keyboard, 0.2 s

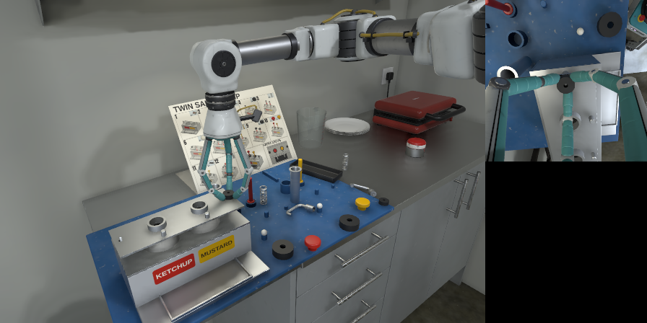R -53 374 614, 0 100 -1, -6 -1 -100, 19, tips 0 -16 199, 15 4 198, -12 10 199. Base. Camera 525, -2 43 90, 100 6 0

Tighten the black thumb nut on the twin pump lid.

> r1 x15 thumb -2 -7 3 index 17 -4 6 middle -5 16 7
